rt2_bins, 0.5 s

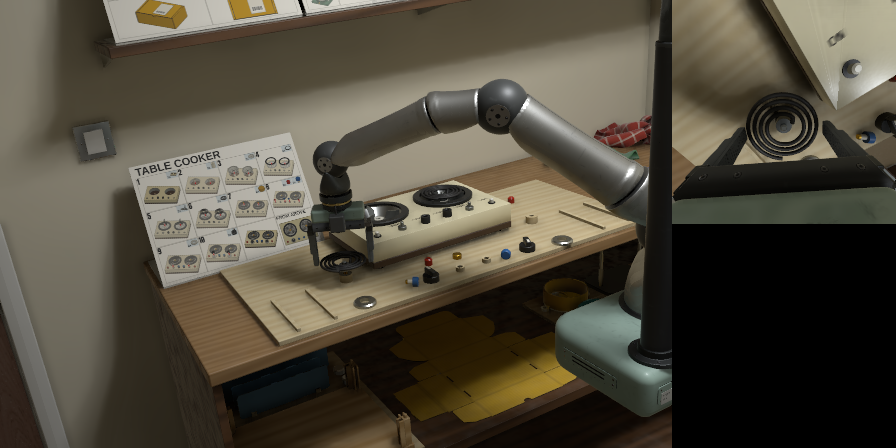R 491 457 70, 0 0 -100, -51 -86 0, 108. Base. Camera -777 1033 690, 85 -38 -36, -45 -89 -11

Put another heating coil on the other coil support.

0 152 99 184 128 128 128 27 128 128 128
